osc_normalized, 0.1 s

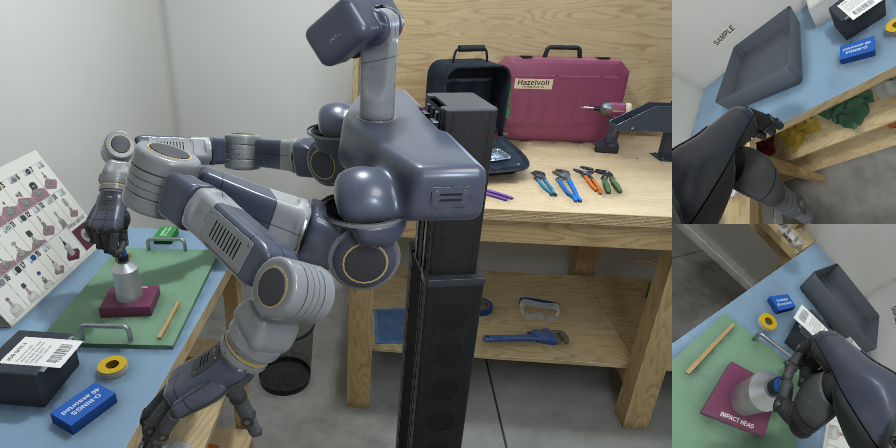R 551 -149 140, 1 1 -100, 8 100 2, 0, tips 18 40 101, 20 52 102, 6 45 63, -10 42 57, -22 41 51. L 293 408 183, 0 0 -100, -100 0 0, 96, tips 15 12 123, 21 -106 124, 4 -106 125, -13 -107 122, -28 -104 102. Base. Camera 180 924 699, -8 -90 -42, -100 9 1

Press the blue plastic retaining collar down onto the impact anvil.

[0.001, 0.006, 0.065, 0.000, 0.000, 0.000, 0.93, 0.000, -0.025, 0.013, 0.000, 0.044, 0.007, 0.000, 0.000, 0.012, 0.000, -0.006, 0.031, 0.002, -0.008, 0.030, 0.007, -0.001, -0.002, 0.000, 0.000, 0.000, -1.00, 0.000, 0.000, 0.000, 0.000, 0.000, 0.000, 0.000, 0.000, 0.000, 0.000, 0.000, 0.000, 0.000, 0.000, 0.000, 0.000, 0.000, 0.000]
